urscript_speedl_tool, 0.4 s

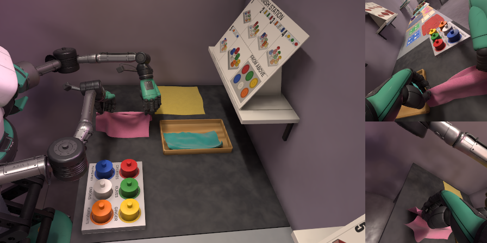R -265 805 996, 0 100 1, 14 -1 99, 0, tips 18 48 121, 22 59 126, 4 55 124, -13 52 122, -28 53 110. L -79 802 1026, 1 100 0, -38 0 92, 0, tips 17 -44 121, 22 -58 125, 4 -57 124, -13 -53 122, -27 -55 110. Base. Camera 1694, 6 64 77, 100 -10 0

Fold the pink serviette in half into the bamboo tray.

speedl(in_tool([-0.017, -0.009, -0.069, 0.00, 0.00, 0.14]), a=5) # right
rq_move(255) # right
set_thumb([0.000, 0.000, 0.000]) # right
set_index([0.000, 0.000, 0.000]) # right
set_middle([0.000, 0.000, 0.000]) # right
set_ring([0.000, 0.000, 0.000]) # right
set_little([0.000, 0.000, 0.000]) # right
speedl(in_tool([-0.011, -0.019, -0.069, 0.00, 0.00, -0.12]), a=5) # left
rq_move(255) # left
set_thumb([0.000, 0.000, 0.000]) # left
set_index([0.000, 0.000, 0.000]) # left
set_middle([0.000, 0.000, 0.000]) # left
set_ring([0.000, 0.000, 0.000]) # left
set_little([0.000, 0.000, 0.000]) # left
set_base([0.000, 0.000, 0.000])
